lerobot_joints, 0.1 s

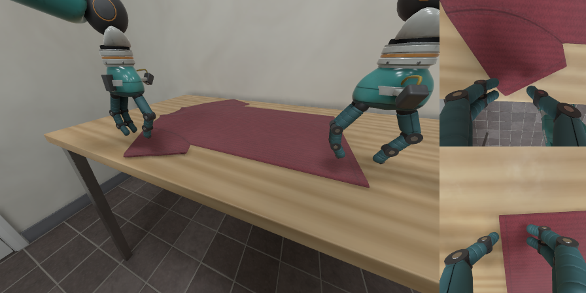R joints 95 42 -76 81 87 -83 -31, 543 -91 63, 0 0 -100, 0 100 0, 46, tips 0 -32 146, 12 31 147, -12 31 147. L joints 77 91 -74 108 -87 71 -55, 434 393 61, 0 -1 -100, 0 -100 1, 45, tips 0 32 145, 12 -31 146, -12 -31 146. Torso joints 449. Base. Head 26 29. Camera 187 40 217, 79 38 -48, 43 -90 0
{"right_j1.pos": 94.8, "right_j2.pos": 41.8, "right_j3.pos": -75.8, "right_j4.pos": 81.0, "right_j5.pos": 86.9, "right_j6.pos": -83.4, "right_j7.pos": -30.8, "right_grip.pos": 36, "right_thumb_x.pos": 0.0, "right_thumb_y.pos": -31.9, "right_thumb_z.pos": 145.7, "right_index_x.pos": 11.5, "right_index_y.pos": 30.8, "right_index_z.pos": 147.0, "right_middle_x.pos": -11.5, "right_middle_y.pos": 30.8, "right_middle_z.pos": 147.0, "left_j1.pos": 76.8, "left_j2.pos": 91.3, "left_j3.pos": -73.5, "left_j4.pos": 107.6, "left_j5.pos": -86.5, "left_j6.pos": 71.4, "left_j7.pos": -55.2, "left_grip.pos": 36, "left_thumb_x.pos": 0.0, "left_thumb_y.pos": 31.9, "left_thumb_z.pos": 145.5, "left_index_x.pos": 11.5, "left_index_y.pos": -30.7, "left_index_z.pos": 146.1, "left_middle_x.pos": -11.5, "left_middle_y.pos": -30.7, "left_middle_z.pos": 146.1, "t1.pos": 448.7, "forward.pos": 0.0, "left.pos": 0.0, "turn_left.pos": 0.0, "pan.pos": 25.8, "tilt.pos": 28.5}

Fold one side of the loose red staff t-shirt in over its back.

{"right_j1.pos": 93.6, "right_j2.pos": 41.0, "right_j3.pos": -76.3, "right_j4.pos": 80.5, "right_j5.pos": 85.7, "right_j6.pos": -82.2, "right_j7.pos": -31.1, "right_grip.pos": 37, "right_thumb_x.pos": 0.0, "right_thumb_y.pos": -32.4, "right_thumb_z.pos": 145.9, "right_index_x.pos": 11.5, "right_index_y.pos": 31.3, "right_index_z.pos": 147.1, "right_middle_x.pos": -11.5, "right_middle_y.pos": 31.3, "right_middle_z.pos": 147.1, "left_j1.pos": 75.4, "left_j2.pos": 90.5, "left_j3.pos": -74.1, "left_j4.pos": 107.3, "left_j5.pos": -87.8, "left_j6.pos": 69.7, "left_j7.pos": -54.9, "left_grip.pos": 36, "left_thumb_x.pos": 0.0, "left_thumb_y.pos": 32.0, "left_thumb_z.pos": 144.9, "left_index_x.pos": 11.5, "left_index_y.pos": -31.2, "left_index_z.pos": 146.1, "left_middle_x.pos": -11.5, "left_middle_y.pos": -31.2, "left_middle_z.pos": 146.1, "t1.pos": 448.7, "forward.pos": 0.2, "left.pos": 0.0, "turn_left.pos": 0.0, "pan.pos": 25.8, "tilt.pos": 28.5}
